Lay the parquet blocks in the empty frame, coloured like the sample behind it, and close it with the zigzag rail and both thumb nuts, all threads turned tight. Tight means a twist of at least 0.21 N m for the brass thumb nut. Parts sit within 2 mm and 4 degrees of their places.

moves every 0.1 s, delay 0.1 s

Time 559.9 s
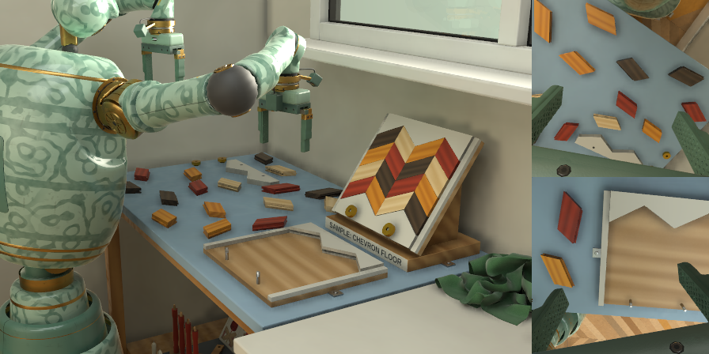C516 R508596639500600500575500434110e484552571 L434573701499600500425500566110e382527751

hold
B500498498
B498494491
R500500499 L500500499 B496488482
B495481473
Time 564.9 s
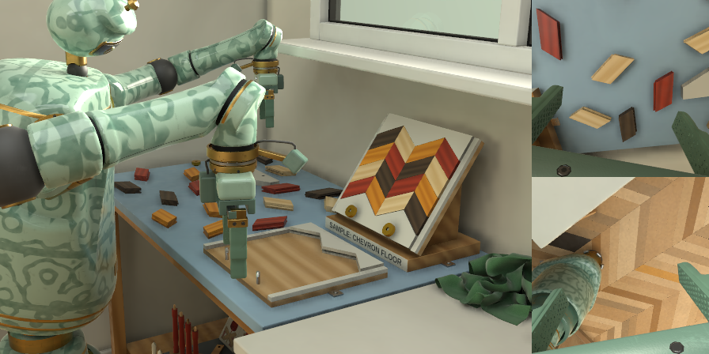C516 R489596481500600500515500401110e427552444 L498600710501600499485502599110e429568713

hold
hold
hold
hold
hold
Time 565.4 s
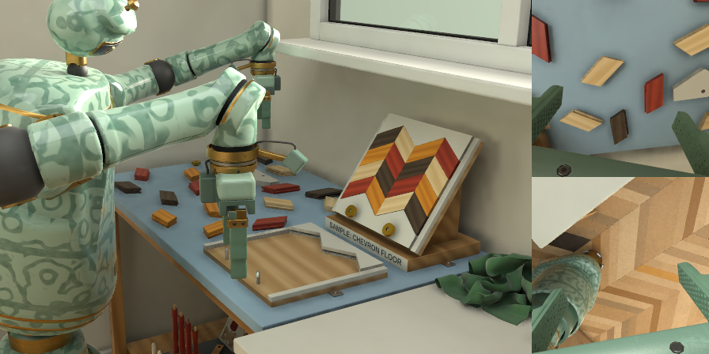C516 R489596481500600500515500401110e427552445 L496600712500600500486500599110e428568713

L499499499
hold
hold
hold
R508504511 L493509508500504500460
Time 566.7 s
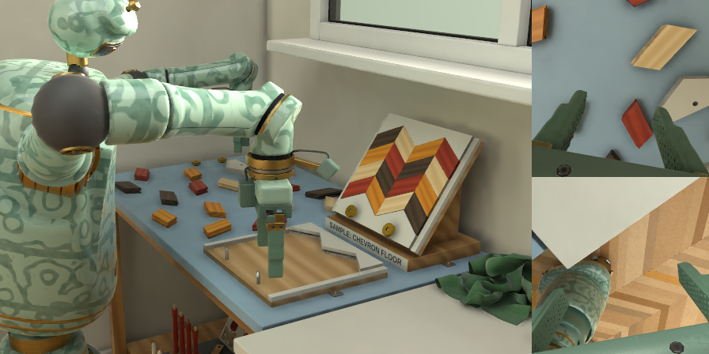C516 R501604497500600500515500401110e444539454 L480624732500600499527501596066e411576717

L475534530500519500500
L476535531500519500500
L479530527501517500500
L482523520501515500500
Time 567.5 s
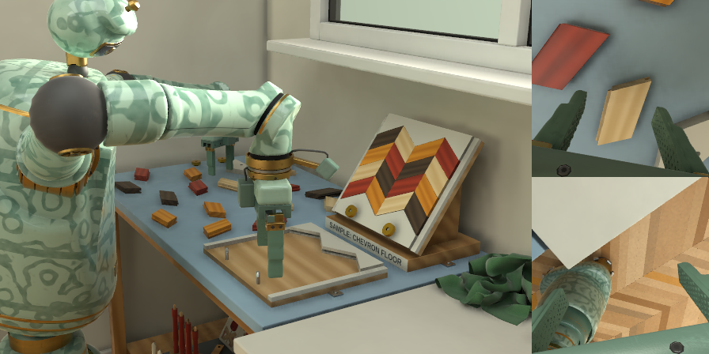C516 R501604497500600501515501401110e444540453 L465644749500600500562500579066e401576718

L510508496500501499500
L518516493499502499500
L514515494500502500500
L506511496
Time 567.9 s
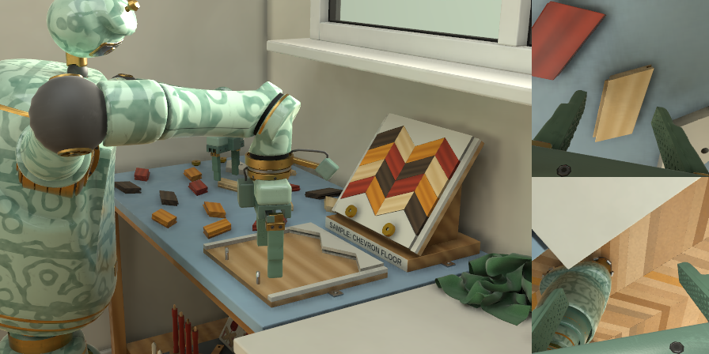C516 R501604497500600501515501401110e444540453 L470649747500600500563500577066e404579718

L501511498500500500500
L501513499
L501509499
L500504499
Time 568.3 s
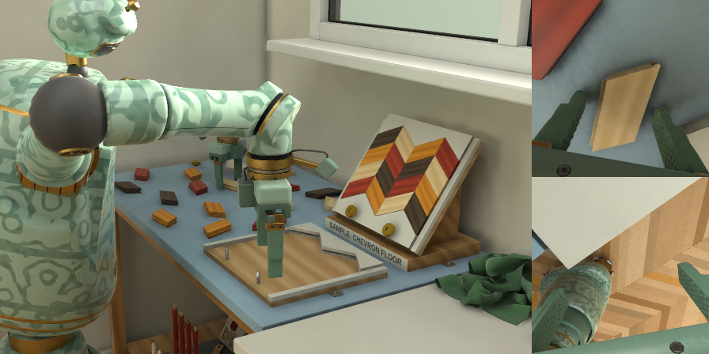C516 R501604497500600501515501401110e444540453 L471654747500600500564500577066e407581717

hold
hold
L500500500500500500464
hold
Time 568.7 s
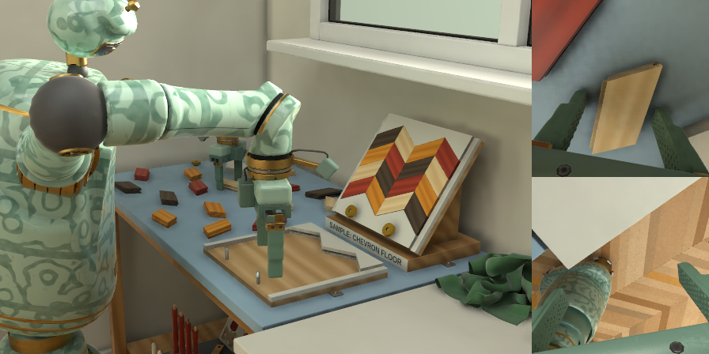C516 R501604497500600501515501401110e444540453 L471655746500600500564500577066e407581717

hold
hold
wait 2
L499486500
L500473497500498500500
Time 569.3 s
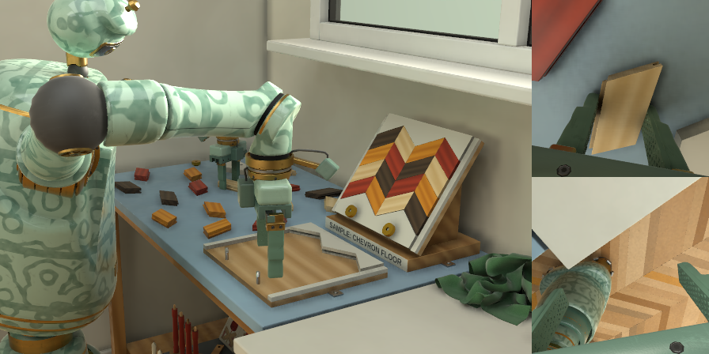C516 R501604497500600501515501401110e444540453 L471655746500600500564500577043e407582717

L506468484500489500500
L512470468500480500500
L515481458499476500500
L517492453499475500500
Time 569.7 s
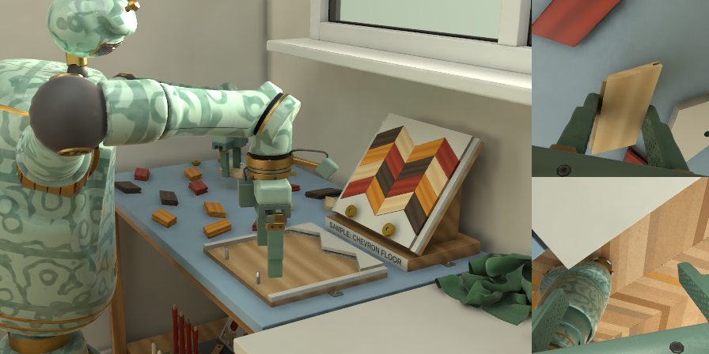C516 R501604497500600501515501401110e444540453 L474643739500600501551499586043e405578718

L518499452499475501500
L518500452499475500500
L518500451499475500500e519504497
L518499451499475500500
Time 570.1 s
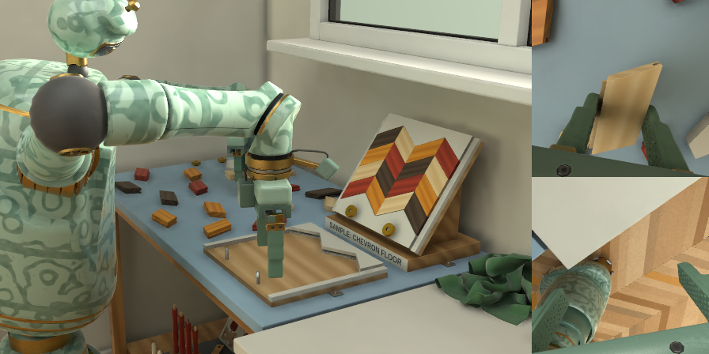C516 R501604497500600501515501401110e444540453 L482641719500600500515499599043e409580717

L518499452499475500500
L517500453499475500500
L518499453499475500500
L518499452500475500500
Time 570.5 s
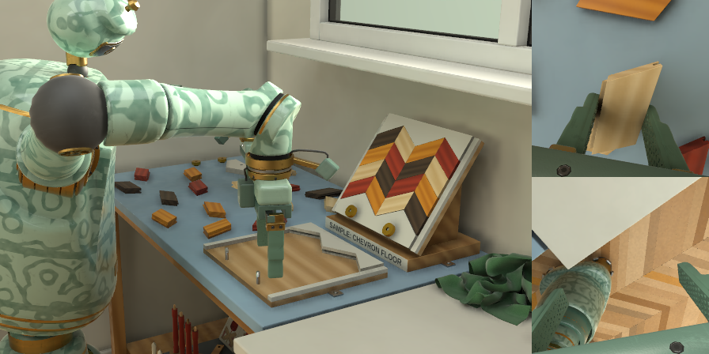C516 R501604497500600501515501401110e444539453 L490641697500600500477500597043e420582715

L518499451500474500500
L518500451499474500500
L517499452499475500500
L517499453499475499500
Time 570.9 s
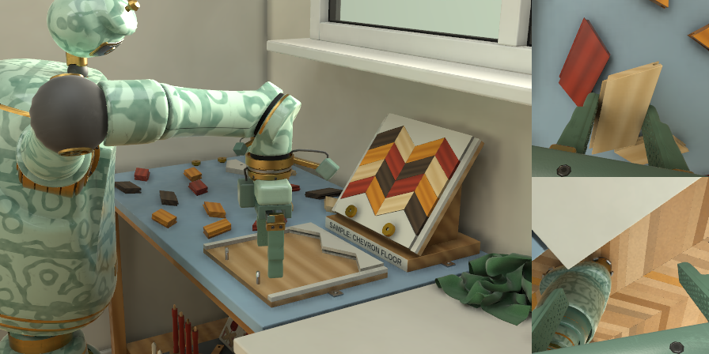C516 R501604497500600501515501401110e444539453 L498641676500600500441500581043e434585709

L518499452499475499500
L518499452500475500500
L517499452500475500500
L517499452499475499500
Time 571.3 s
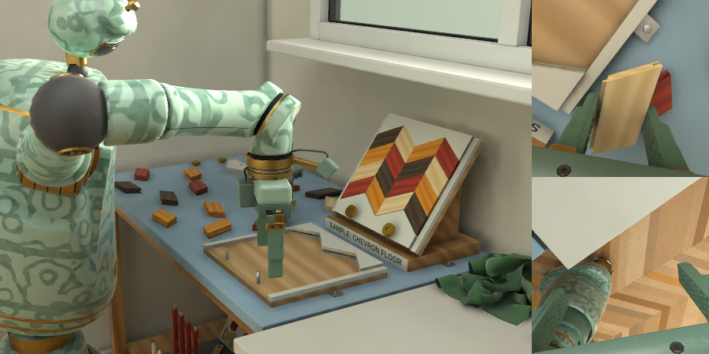C516 R501604497500600501515501401110e444539453 L507641652500600501413499549043e453584696

L517502452499475499500
L517506454499475500500
L514507464500478500500
L509507471499482500500e517484478
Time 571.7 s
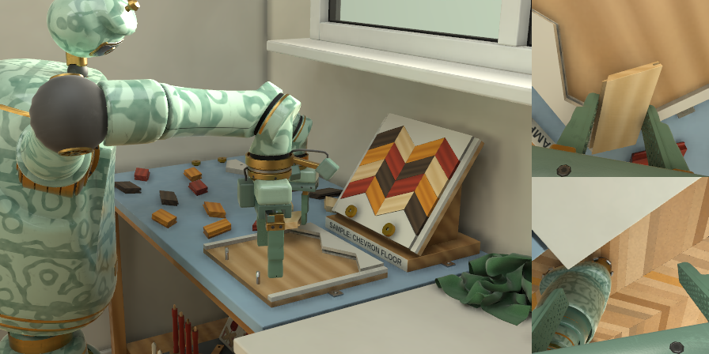C516 R501604497500600501515501401110e444539453 L514642634500600500402500518043e463583685

L505504483499488499500e512474486
Le505483495
L500499500
hold
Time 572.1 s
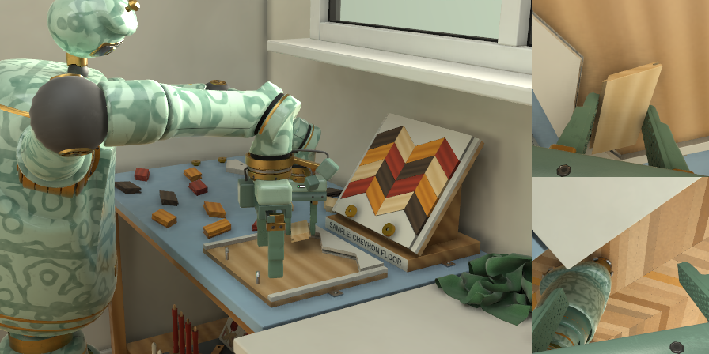C516 R501604497500600501515501401110e444540453 L518644626500600500400500499043e469576678

L499500500500500500500
hold
L500502500
L505511499501500501500
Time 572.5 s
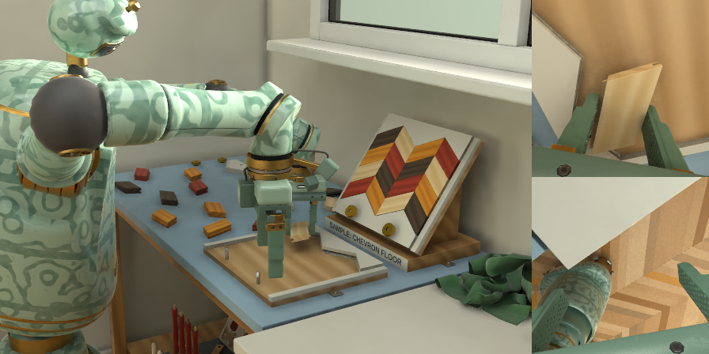C516 R501604497500600501515501401110e444540453 L517645626500600500400500499043e469576678

L508519498501501501500
L506517498
L502510499
L500504500
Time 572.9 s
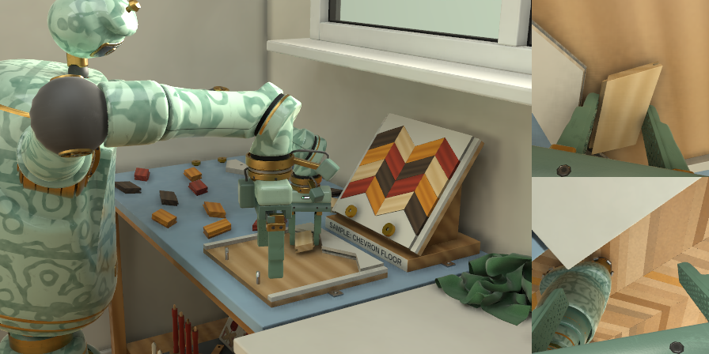C516 R501604497500600501515501401110e444540453 L520651625499600501400499500043e470580675

L501501500500500500510
L501500500500500500505
hold
hold
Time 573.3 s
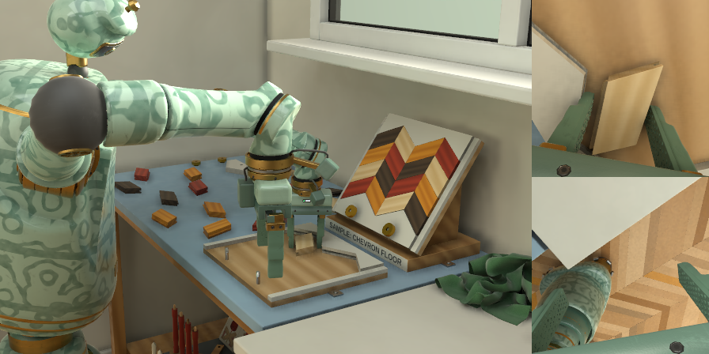C516 R501604497500600501515501401110e444540453 L520652625499600501400499500048e470581674

L499499500500500498500
L499494500500500492500
L500490498500500486500e495477513
L500491497499500486500e500452504
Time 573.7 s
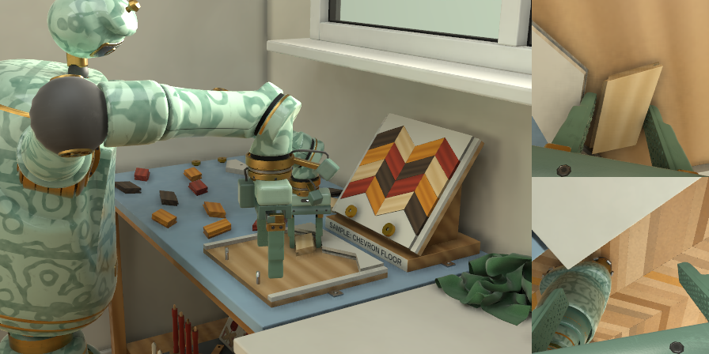C516 R501604497500600501515501401110e444540453 L520651625505600501400505500048e469581676

L498495493499501489500e505433485
L500496498500500490500e504423467
L507495506500499494500e501449472
L511497506e501485487
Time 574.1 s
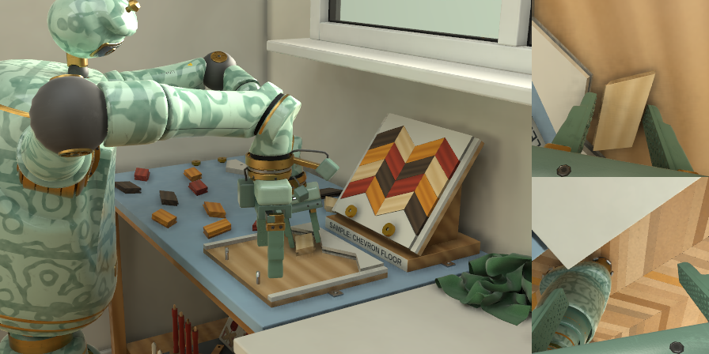C516 R501604497500600501515501401110e444540453 L520649624523597500403523501048e470554670

L511500502
L510500500
hold
L502499500500500499500
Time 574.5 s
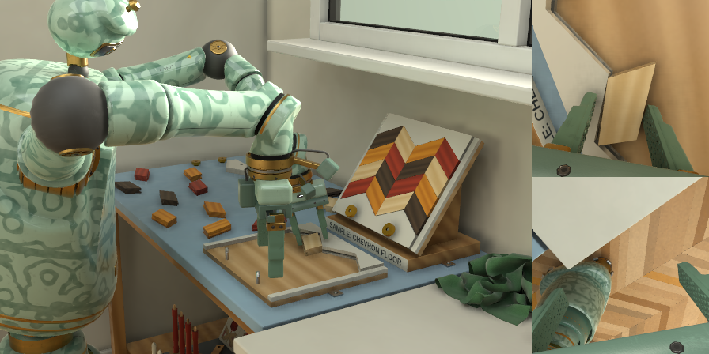C516 R501604497500600501515501401110e444540453 L525649625524597500403524500049e471551667

hold
hold
L495492500
L491483500
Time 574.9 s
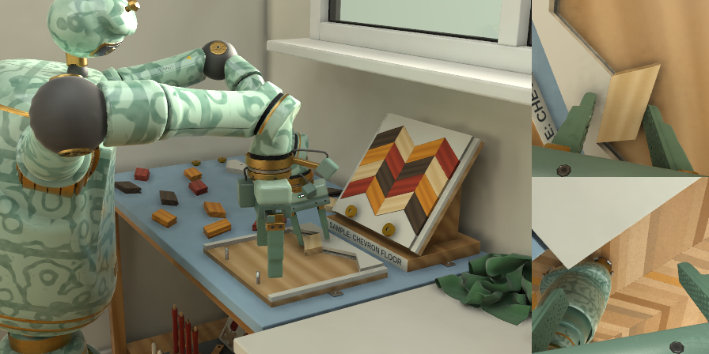C516 R501604497500600501515501401110e444540453 L525648625525597500403525500048e471551667

L492476500
L494474503500502500518
L483485516500514501500
L470497529501526502500e477506548
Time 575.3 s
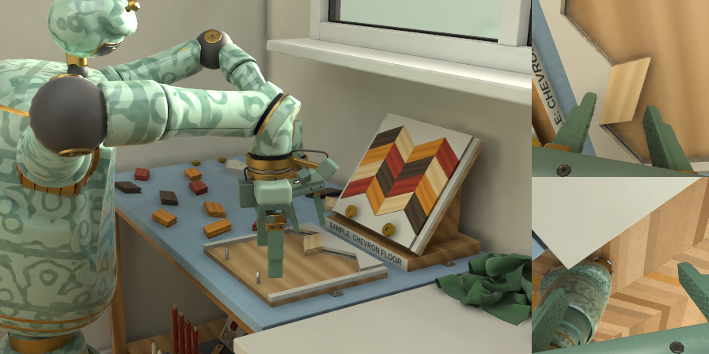C516 R501604497500600501515501401110e444540453 L522639626525597500403525501055e468544670

L463502535501531503500e470524559
L462503537501532503500e464531559
L462504537502532503500e460531552
L462504537503532503500
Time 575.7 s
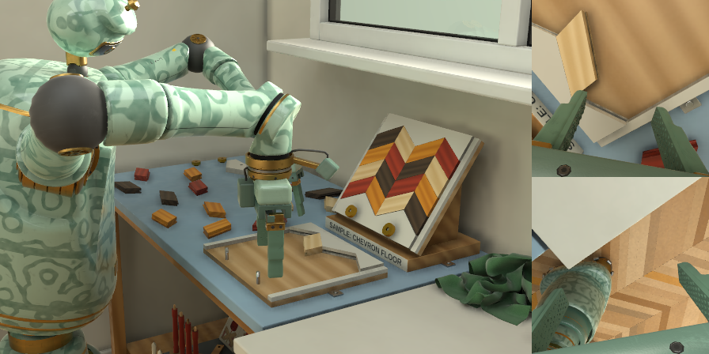C516 R501604497500600501515501401110e444540453 L508638639520598491412522542066e454552693

R499499500 L462503538503532503500
L461504538503532503500
L461504537503532503500
L461504537503532502500
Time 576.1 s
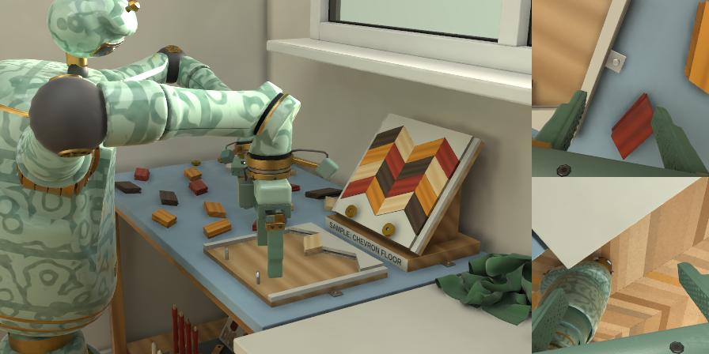C516 R501604497500600501515501401110e443540453 L491640655511598487441517579066e435560709

L462504538503532502500e454519517
L461503539504532502500
L461502539504532501500
L462501539504532501500
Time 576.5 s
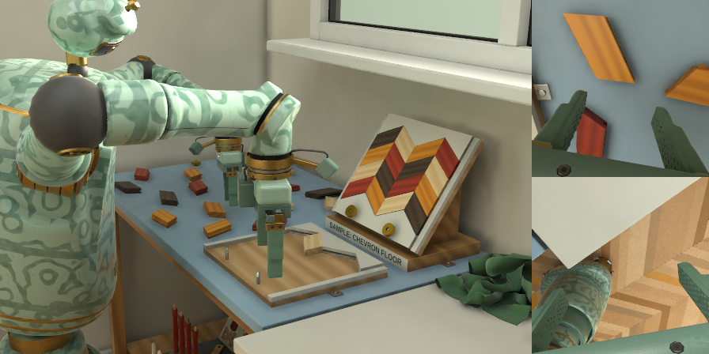C516 R501604497500600501515501401110e443539453 L474641671503599487486513598066e414568717

L462501539504532501500
L462501539504532501500
L462501539504532500500
L462501539503532500500e450519490
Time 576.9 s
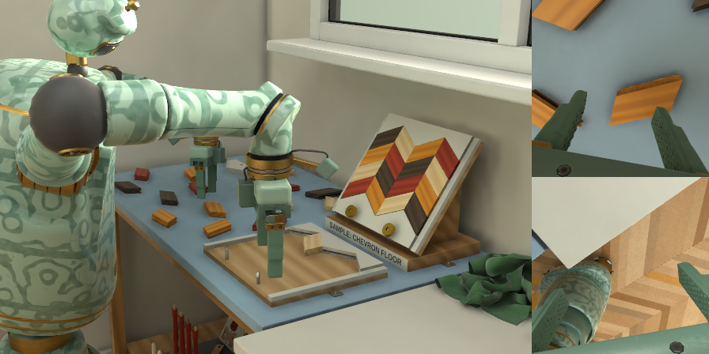C516 R501604497500600501515501401110e444540453 L458641688498600492534509594066e392574717

L463500539503532499500e453521486
L463501539503532499500e456520483
L462503539503532499500e459519480
L464506537503531499500e463522478
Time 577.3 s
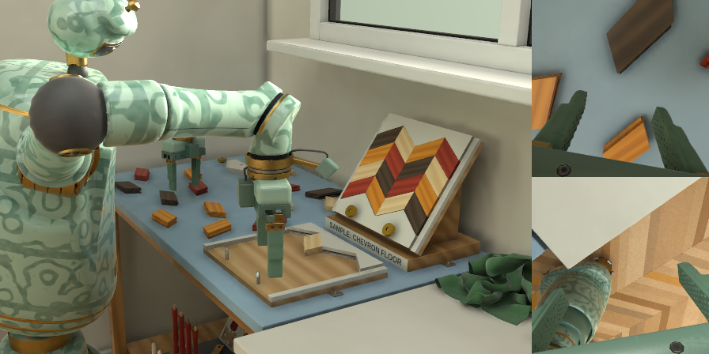C516 R501604497500600501515501401110e443540453 L442641704498600496574504567066e371583711

L469508531503529498500e472521479
L476508523502525499500e481518483
L487505514501515500500
hold
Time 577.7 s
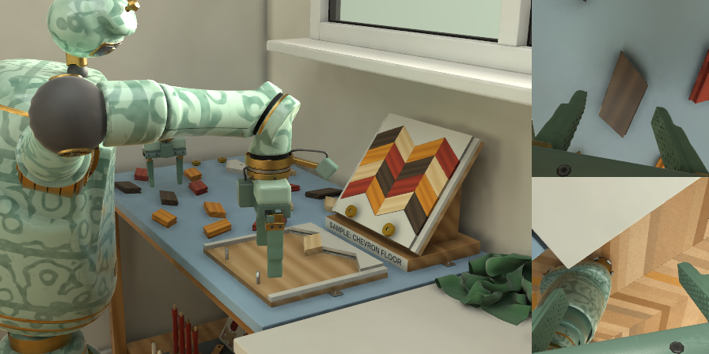C516 R501604497500600501515501401110e443540453 L429644717500600500596500529066e358592702

hold
hold
L506506496500501500500
L512513492500502500500
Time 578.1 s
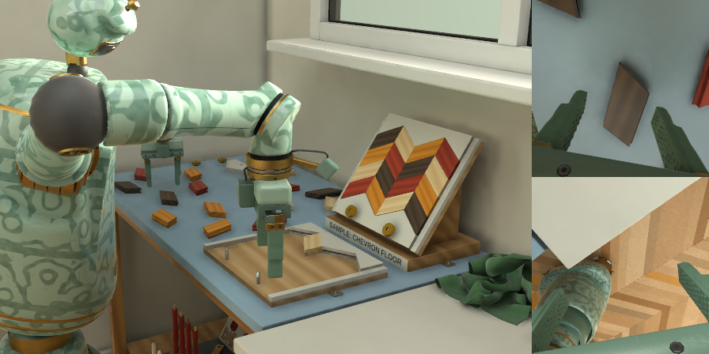C516 R501604497500600501515501401110e444539453 L428645719500600500597500525066e358593702

L510514493501502500500
L504511495
L500511497e501507498
L500513498e500509497
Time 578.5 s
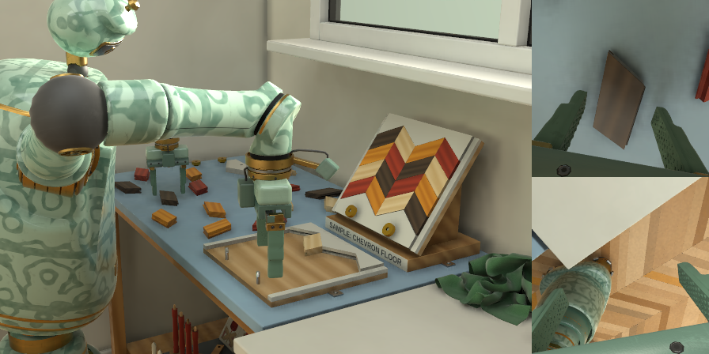C516 R501604497500600501515501401110e444539453 L431650716500600500597500523066e360593703

L500509499
L500504500
hold
hold
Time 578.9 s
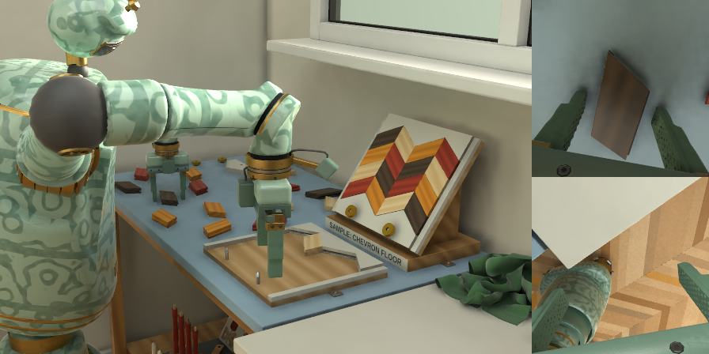C516 R501604497500600501515501401110e443540453 L431655715500600500597500523066e360596703

L500499500500500500464
hold
hold
hold
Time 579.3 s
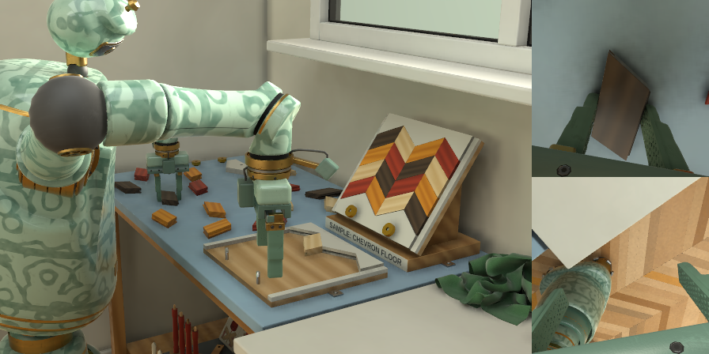C516 R501604497500600501515501401110e444540453 L432654715500600500597500523043e361596703

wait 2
L499487499
L501474497500499500500e500489504
L512468487500494500500e510484511
L525470474499489500500e521480518
